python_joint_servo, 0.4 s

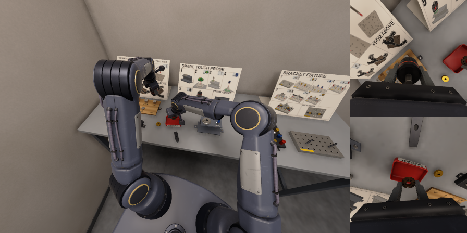R joints -34 63 19 73 -45 45 27, 498 217 75, 27 26 -93, -69 72 0, 36. L joints -18 31 -46 79 4 49 122, 575 389 181, 33 12 -94, -53 -80 -29, 52. Torso joints 517. Base. Camera 45 30 666, 59 23 -77, 37 -93 0
right.servo_j([-0.585, 1.094, 0.327, 1.268, -0.782, 0.793, 0.466])
right.gripper.move(0.036)
left.servo_j([-0.323, 0.547, -0.801, 1.386, 0.076, 0.856, 2.127])
left.gripper.move(0.052)
torso.move(0.517)
base.move(0.000, 0.000, 0.000)

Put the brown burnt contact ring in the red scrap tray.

right.servo_j([-0.584, 1.105, 0.318, 1.274, -0.788, 0.772, 0.474])
right.gripper.move(0.025)
left.servo_j([-0.323, 0.547, -0.801, 1.385, 0.076, 0.857, 2.126])
left.gripper.move(0.042)
